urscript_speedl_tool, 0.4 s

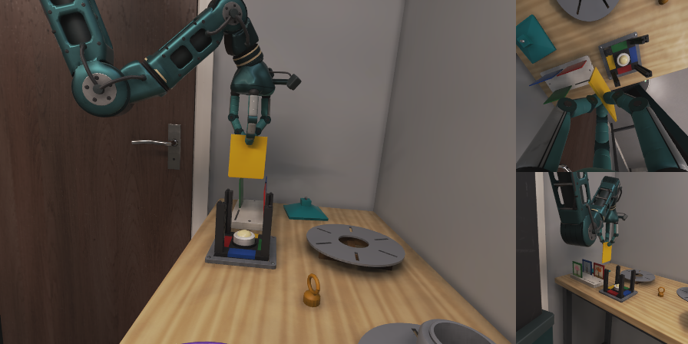R -17 47 639, 0 100 1, -79 0 -61, 0, tips 0 -6 151, 9 5 152, -6 3 151. Base. Camera 275, 1 19 98, 100 -7 0

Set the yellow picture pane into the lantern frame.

speedl(in_tool([0.058, 0.018, 0.037, -0.01, 0.00, 0.36]), a=5)
rq_move(223)
set_thumb([0.000, 0.000, 0.000])
set_index([0.000, 0.000, 0.000])
set_middle([0.000, 0.000, 0.000])
set_base([0.000, 0.000, 0.000])
